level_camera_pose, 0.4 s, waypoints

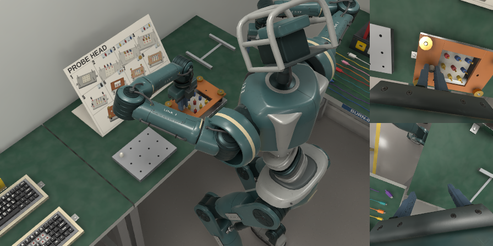R 295 1227 1356, 0 100 0, -100 0 8, 80. L -16 1276 1102, 0 100 -1, 68 0 74, 14. Base. Camera 1357, -1 78 62, 100 1 0
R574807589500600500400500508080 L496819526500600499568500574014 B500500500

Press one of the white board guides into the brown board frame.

L496822525500600500568500574000
